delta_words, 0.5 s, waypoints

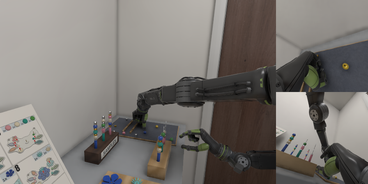R 201 345 647, -94 26 20, -21 -95 23, 15, tips 15 26 125, 15 68 125, 7 43 74, -10 40 66, -22 39 60. L 37 400 904, 0 100 0, 21 0 -98, 10, tips 17 -29 106, 18 -65 107, 6 -43 74, -10 -40 66, -21 -39 60. Base. Camera 404, 1 21 98, 100 -3 0

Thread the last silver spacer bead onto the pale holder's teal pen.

R right 0 ccw 1 close 1t501499500i500500500m500500501r500500500l501499500 L left 2 up 2 away 2 cw 1 close 9t500495500i501509501m500500500r500500500l501500500 B500500500
